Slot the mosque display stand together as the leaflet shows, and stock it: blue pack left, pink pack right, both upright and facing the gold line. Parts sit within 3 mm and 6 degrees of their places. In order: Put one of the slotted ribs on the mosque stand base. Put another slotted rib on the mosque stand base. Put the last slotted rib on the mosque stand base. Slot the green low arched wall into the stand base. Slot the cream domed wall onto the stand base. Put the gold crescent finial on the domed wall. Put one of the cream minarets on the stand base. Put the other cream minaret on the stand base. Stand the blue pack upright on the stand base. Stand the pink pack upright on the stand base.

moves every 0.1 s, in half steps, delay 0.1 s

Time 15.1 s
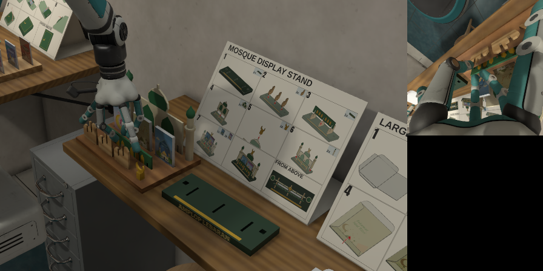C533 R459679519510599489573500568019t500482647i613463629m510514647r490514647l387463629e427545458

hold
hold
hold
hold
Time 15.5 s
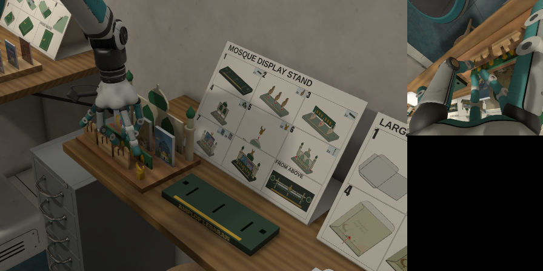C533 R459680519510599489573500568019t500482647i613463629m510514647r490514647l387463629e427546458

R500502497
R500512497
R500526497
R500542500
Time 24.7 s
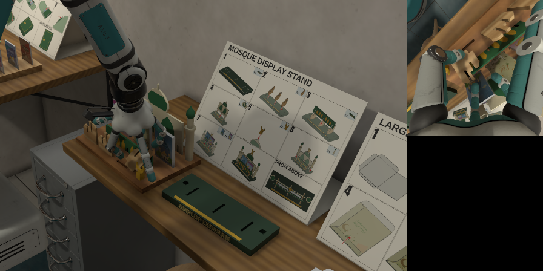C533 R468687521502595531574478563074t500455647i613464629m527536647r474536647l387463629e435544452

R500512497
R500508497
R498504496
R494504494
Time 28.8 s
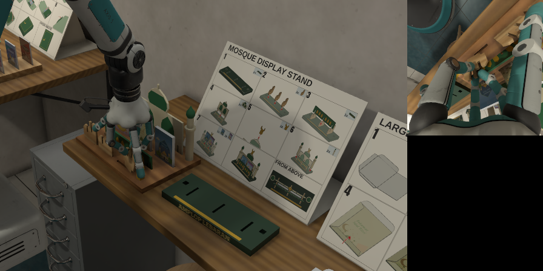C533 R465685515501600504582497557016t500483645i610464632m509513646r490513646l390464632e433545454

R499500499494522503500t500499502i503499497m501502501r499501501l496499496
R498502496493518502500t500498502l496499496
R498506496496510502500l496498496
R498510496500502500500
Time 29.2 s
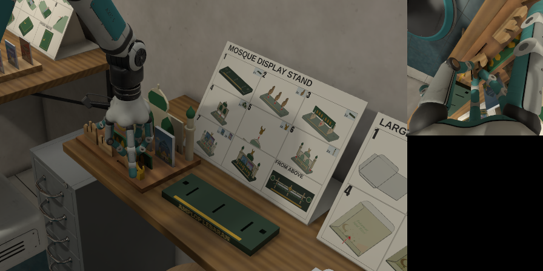C533 R465686515500600500589500546018t500483647i611464631m510514646r490514647l390464632e433546456

R500512494499494499500l496499496
R498512496496486496500l497499497
R497512497491484495500
R497510497489484492500
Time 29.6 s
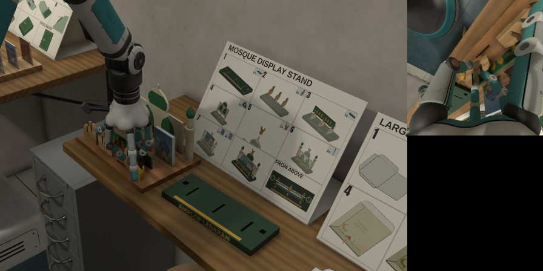C533 R464689515502600498586500552019t500482647i611464631m510514647r490514647l389464631e433548458

R499508499489486492500
R499506499491488495500
R499504499
R498502496499498499500
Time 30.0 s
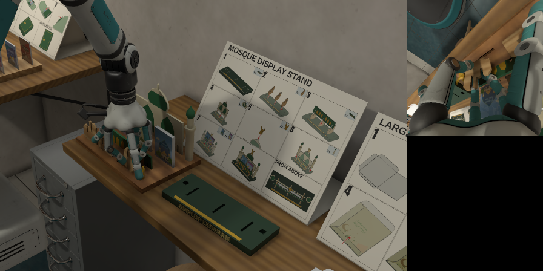C533 R464691515507599490580500560019t500482647i611464631m510514647r490514647l388464630e432550462

R500500497499498499500
hold
hold
Rt500502500m499499500r501498500l499500499
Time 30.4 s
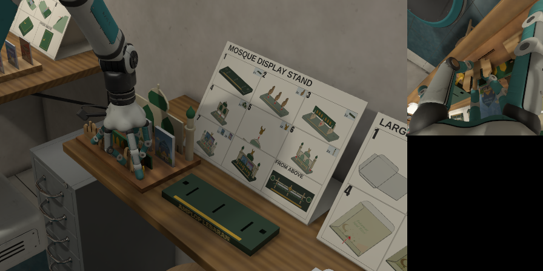C533 R464691515508599490580500561019t500482647i611464631m510514647r490514647l388464630e432550462

Rt500505500m497496500r503496500
Rt500505500r504496500
Rt500505500m497496500r504495500l498499498
Rt500505500m497495500r504495500
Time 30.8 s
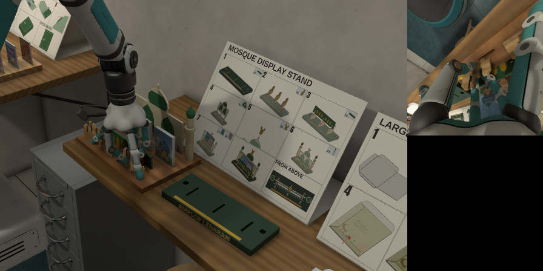C533 R464691515508599490580500561009t500488647i611464631m508511647r493510647l389464631e432550462

Rt500505500m497495500r504495499
Rt500505500m496495500r505493501
Rt500503498i501500499m497497498r504495499
Rt500507495i499500501m495494495r505493494l501500501
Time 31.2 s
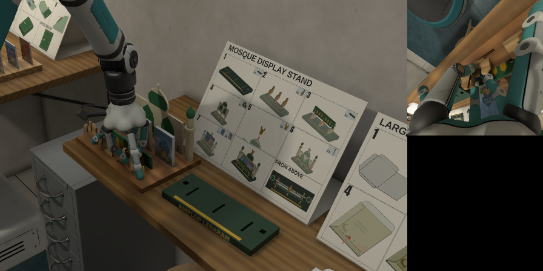C533 R464691515508599490580500561004t500490648i611464631m507508649r494507651l388464630e432550462

Rt500511492i496501504m493492492r507491489l505502504
R500498497i494502505m493492493r507491491l507503506
Ri493503506l506502505
Ri494502505r507491493l506502505
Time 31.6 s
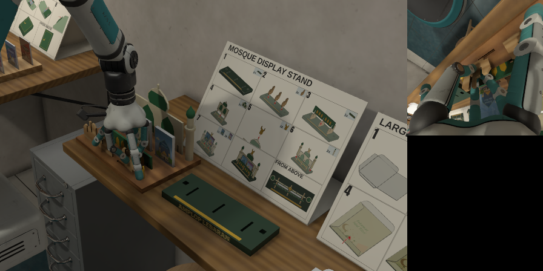C533 R464691515508599490580500561003t500492646i606465635m506508647r494507648l394466635e432550462

Ri494502504l506502504
Ri496501503l506502504
R500496497
R500486497i497501502l506502503
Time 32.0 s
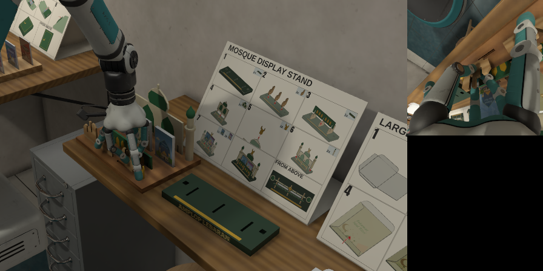C533 R464691515508599490580500561003t500492646i601467640m506508647r494508648l401468640e432550462

R498474496i499500501l506502503
R500464492500498500500m494491494r507492494l506502503
R500464483500492500500i499500500l506502503
R498478465500482500500i500501500
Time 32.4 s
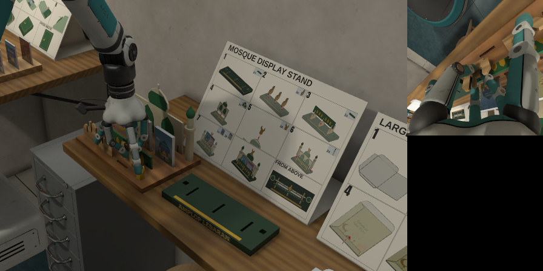C533 R464686514508599490579500562003t500492646i599468641m506508647r494508648l407470643e431548459

R497492445501472501500i499501501
R504498429503462500500i497501502
R517500422503454500500i498500501
R541500426501446501500i501499499
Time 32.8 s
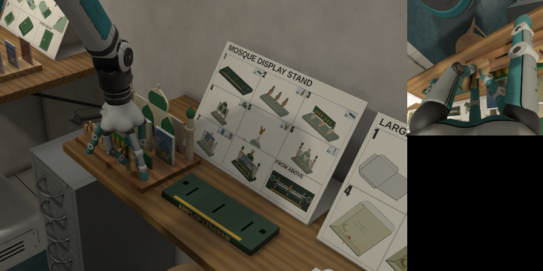C533 R465684499510599494558499582003t500492646i596469643m506508647r494508648l411471645e430541449

R565500435501442501500i500500499
R581502445501442501500
R587502450501444501500i497501502
R591502457501446501500i495502503r506492495
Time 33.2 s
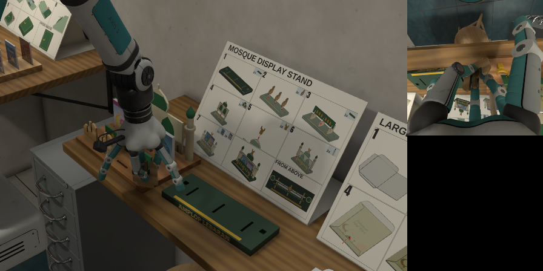C533 R482685487509600500518498598003t500492646i596469642m506508647r494508648l411471645e437540442

R591500460500446500500
R591500460500446500500t500510494i498501501
R591502460500448500500i499500500
R594502460500448500500
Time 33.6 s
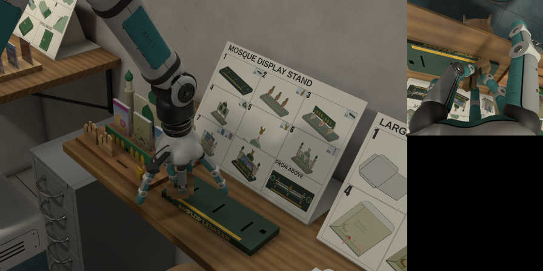C533 R502686479507600504478497597003t500492646i592470644m506508647r494508648l411471645e447543438

R593500461500446503500i498500500
R591500460500446503500
R590502461500448500500
R580506466500454500500
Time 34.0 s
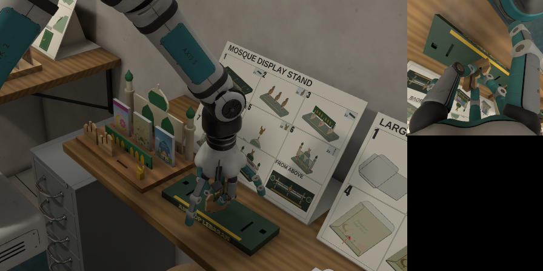C533 R520686472503600507445496583003t500492646i590471644m506508647r494508648l411471645e456548436

R567508470500460500500
R546512481500474500500
R525514488499486499500
R508508494499494499500
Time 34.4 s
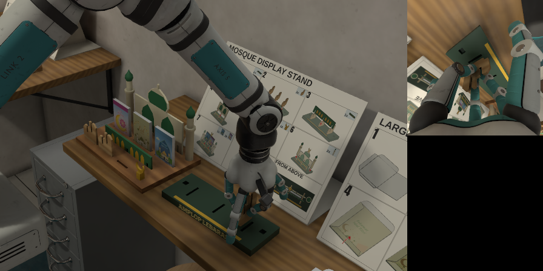C533 R534689466501600507426496567003t500492646i590470644m506508647r494508648l411471645e465554433

R500502497
hold
hold
Ri499501501m493490493r506493495
R499500501503502500500
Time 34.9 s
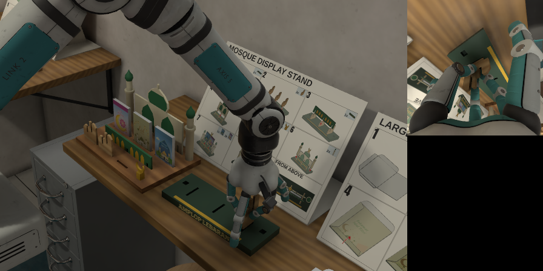C533 R534690466501600507425496566003t500492646i590471644m506508647r494508648l411471645e467555434

R499502501503504500500
R499502499503504500500
R499502499
R499504499
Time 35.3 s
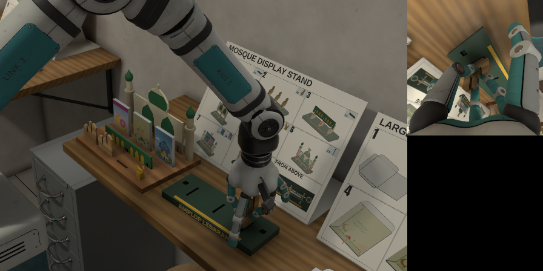C533 R534690466501600509426495568003t500492646i589471645m506508647r494508648l411471645e467556433

R499504499
R499504499
R499504499
R499506499
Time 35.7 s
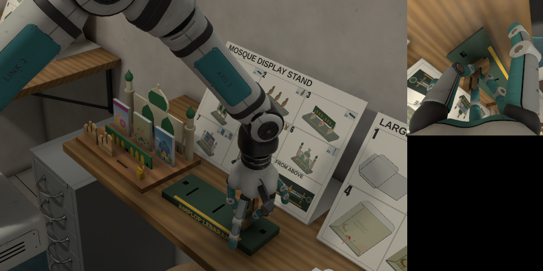C533 R534692466501600509426495568003t500492646i589471645m506508647r494508648l411471645e467556434

hold
Rt499511493r505494495
hold
hold
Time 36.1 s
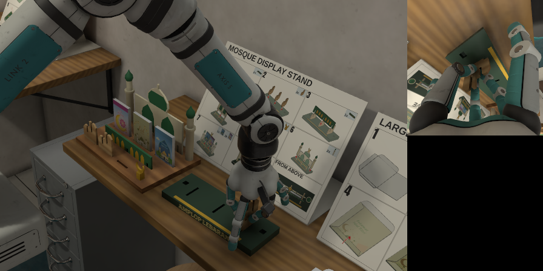C533 R534692466501600509426495568003t500492646i589471645m506508647r494508648l411471645e468557434

R499500499
R499502499501502501500
R499506499
R500508497
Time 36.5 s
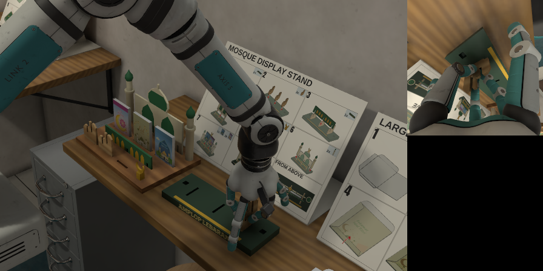C533 R534693466500600509427494568003t500492645i589471645m506508647r494508648l411471645e468557434

hold
R499500499t499508495m495492494r504495497
Rt500503499m498497498r501498499
Rt500499500m501500500r499500500
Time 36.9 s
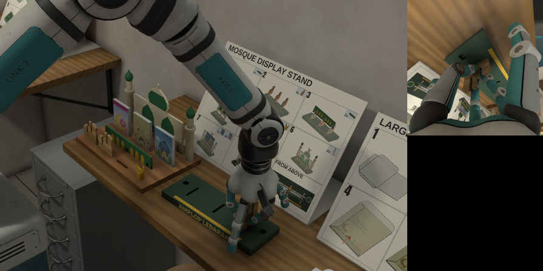C533 R534694466501600509427494568003t500492645i589471645m506508647r494509648l411471645e469558434

hold
Rt500499500m500501500r500501500
Rm500501500r500501500
Rt500497499m502502499r499503499
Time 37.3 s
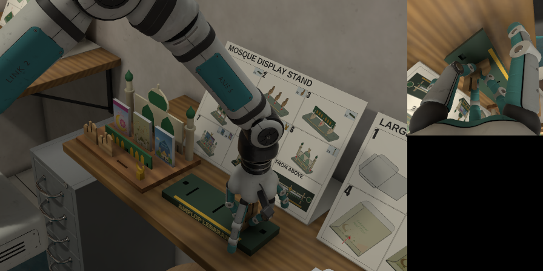C533 R534694466500600509427494568007t500490646i589471645m507510647r492510648l411471645e469558434

Rt500492500i508497496m503504500r496505499l492497496
Ri515495491m503504500r497504499l487496492
Ri516495490l487496492
Rt500499501i514495490l487496491
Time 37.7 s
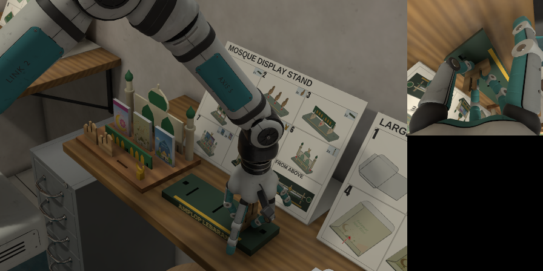C533 R534694466500600509427494568019t500483646i601467638m510514647r490514647l400468639e469558434

Ri510497493l490497493
Ri507498494l492497493
Rl495498495
hold
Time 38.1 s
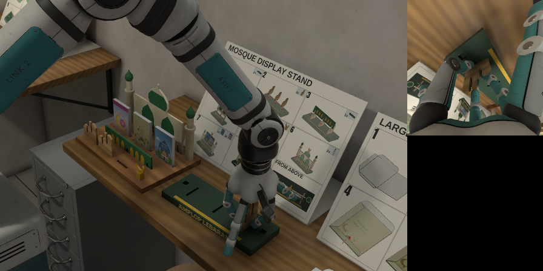C533 R534694466501600509427494568019t500483647i611464631m511514647r489514647l390464632e469558434

R499496499l498499498
R499486499i501499499
R499470499
R499448499
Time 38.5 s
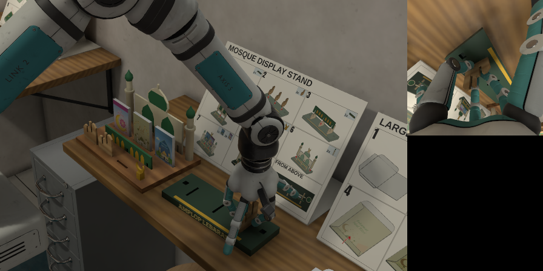C533 R534692466501600509427494568019t500483647i612463629m511514647r489514647l388463629e468557434

R497432500
R493422502500502500500
R486422509500506500500
R471438522500516500500
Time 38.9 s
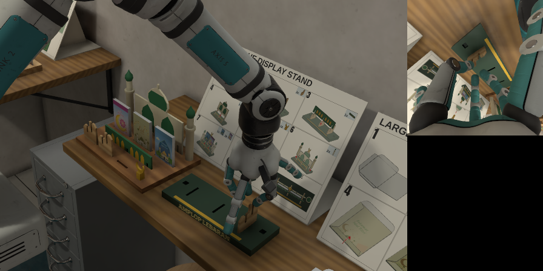C533 R533677467501600509428494569019t500483647i613463629m511514647r489514647l388463629e462550431

R454460534499526499500
R436484547500534497500
R423498557501540499500
R418506560500542500500
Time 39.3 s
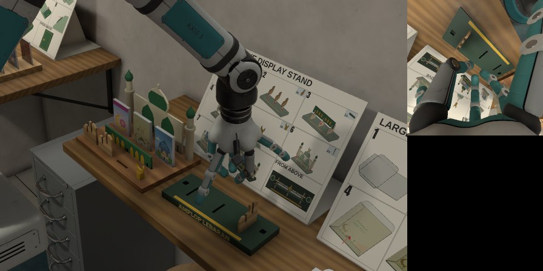C533 R522670476505600508445496583019t500483647i613463629m511514647r489514647l388463629e451543432

R418506560499544499500
R418506560500544497500
R418506560501544499500
R419506558501544499500
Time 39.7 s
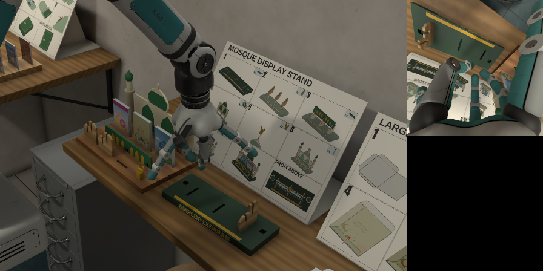C533 R502672491509599505479497598019t500483647i613463629m511514647r489514647l388463629e441540438

R419506558499544499500
R421506560499544499500
R421508560500544500500
R421508560500544500500
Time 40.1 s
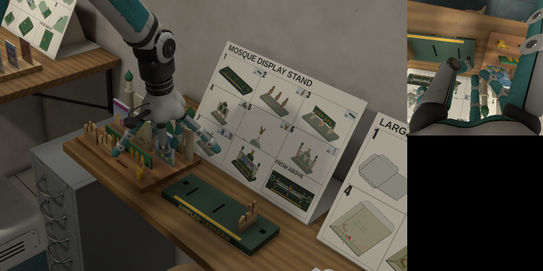C533 R486674503512599501508498600019t500483647i613463629m511514647r489514647l388463629e435540443

R419506558500546500500
R419506558500544500500
R419506558500544500500
R421506560500544500500
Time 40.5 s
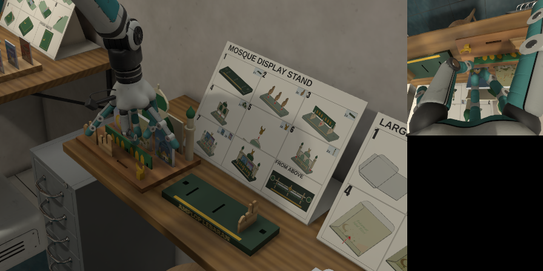C533 R466676518512599495545499589019t500483647i613463629m511514647r489514647l388463629e428543453

R422506558500544500500
R430510552499540501500
R440512545499532501500
R460514528500522500500
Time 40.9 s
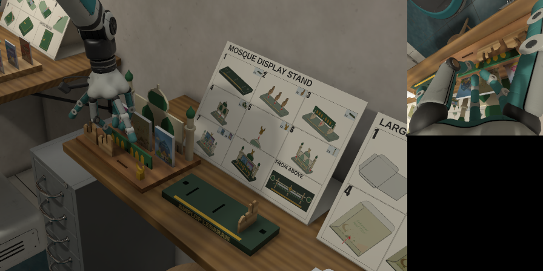C533 R452678529511599491567500574019t500483647i613463629m511514647r489514647l388463629e424547460

R479514513500512500500
R492510503
R497502500501502501500
hold
